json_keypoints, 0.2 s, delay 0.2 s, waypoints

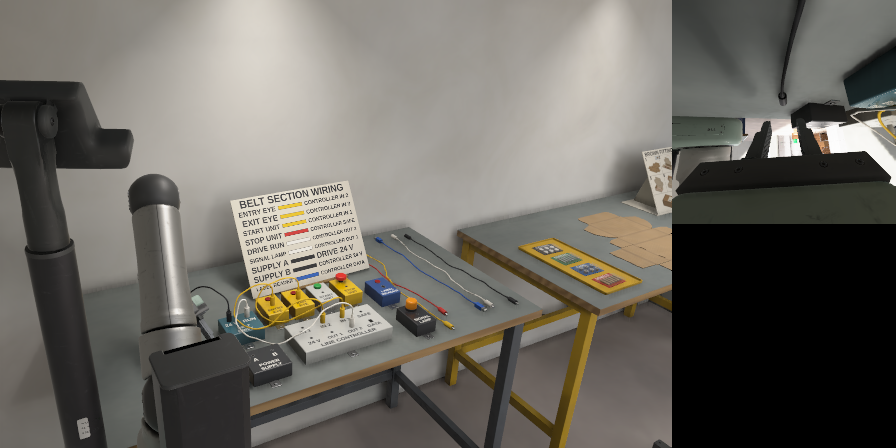R 386 -154 61, -72 -33 -62, 42 -91 0, 35. Base. Camera -748 166 882, 79 -47 -39, -50 -87 3
{"arm": {"points": [471.7, -114.2, 135.3, 374.2, -128.3, 61.3, 397.4, -178.7, 61.2]}, "base": [0.0, 0.0, 0.000]}

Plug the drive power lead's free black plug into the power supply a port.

{"arm": {"points": [457.9, -117.9, 115.4, 362.7, -136.6, 41.3, 381.7, -177.9, 41.2]}, "base": [0.2, -0.1, 0.000]}
